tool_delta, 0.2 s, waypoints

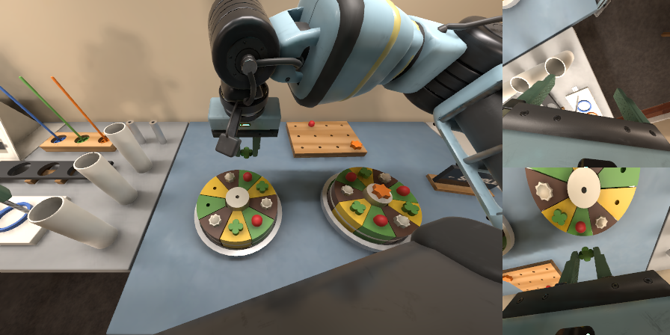R -11 256 264, 0 98 21, -100 0 -1, 27. L -362 183 67, 1 100 -1, -62 0 -79, 110. Base. Head -16 50. Camera 377, 0 77 64, 100 0 0

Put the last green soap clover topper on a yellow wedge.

R538548492500500500495 L500500500
